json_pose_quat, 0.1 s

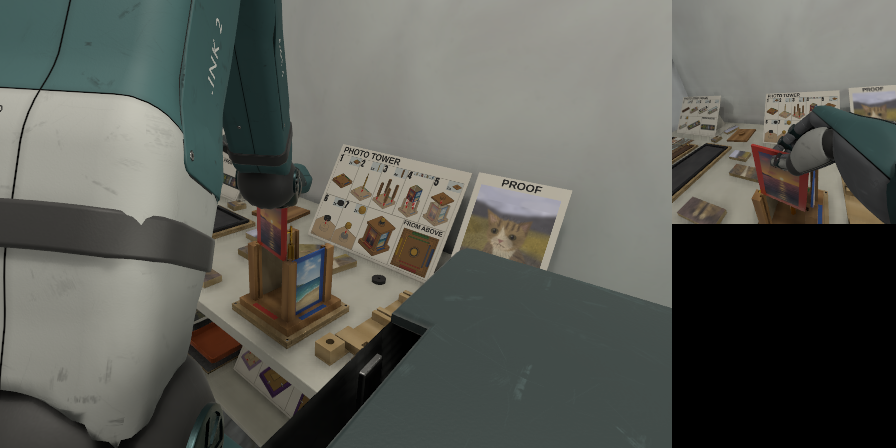R 410 -486 278, 74 -24 -63, -17 -97 17, 0, tips 15 39 125, 21 54 125, 5 52 125. Base. Camera -93 41 535, 52 -76 -39, -81 -58 5
{"arm": {"position": [0.410, -0.486, 0.278], "rotation": [0.114, 0.902, -0.040, 0.415], "gripper": 0.000, "thumb": [0.015, 0.039, 0.125], "index": [0.021, 0.054, 0.125], "middle": [0.005, 0.052, 0.125]}, "base": [0.000, 0.000, 0.000]}

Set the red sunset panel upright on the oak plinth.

{"arm": {"position": [0.408, -0.490, 0.278], "rotation": [0.115, 0.902, -0.040, 0.415], "thumb": [0.015, 0.054, 0.119], "index": [0.020, 0.045, 0.122], "middle": [0.005, 0.044, 0.121]}}
